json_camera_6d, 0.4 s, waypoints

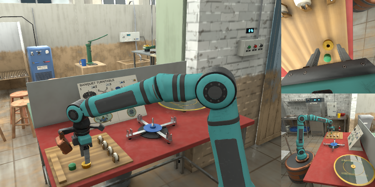R -248 285 1007, 3 95 31, 50 25 -83, 56. Camera 626, -3 -95 -30
{"arm": {"position": [-0.248, 0.285, 1.007], "rotation": [0.867, -0.178, 0.465, 0.497, 0.252, -0.830], "gripper": 0.056}}

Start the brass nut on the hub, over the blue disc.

{"arm": {"position": [-0.246, 0.316, 1.017], "rotation": [0.867, -0.178, 0.465, 0.497, 0.252, -0.830], "gripper": 0.056}}
